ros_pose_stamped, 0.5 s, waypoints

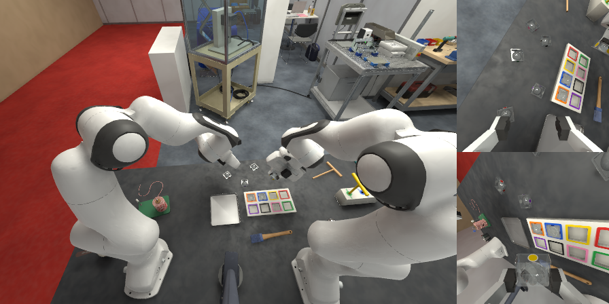R 418 -202 983, -20 61 -77, -13 -80 -59, 39. L 496 9 981, 2 -59 -80, -81 -49 34, 56. Camera -83 4 1730, 65 4 -76, 6 -100 0
right_pose: {position: {x: 0.4182, y: -0.2018, z: 0.9834}, orientation: {x: -0.941, y: 0.029, z: 0.115, w: 0.318}}
right_gripper: {position: 0.0389}
left_pose: {position: {x: 0.4963, y: 0.0091, z: 0.9806}, orientation: {x: 0.849, y: -0.427, z: 0.151, w: 0.274}}
left_gripper: {position: 0.0563}

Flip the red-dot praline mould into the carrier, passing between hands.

right_pose: {position: {x: 0.3898, y: -0.2166, z: 0.9062}, orientation: {x: -0.985, y: -0.032, z: 0.080, w: 0.146}}
right_gripper: {position: 0.0000}
left_pose: {position: {x: 0.5018, y: 0.0393, z: 0.9022}, orientation: {x: 0.895, y: -0.428, z: 0.056, w: 0.116}}
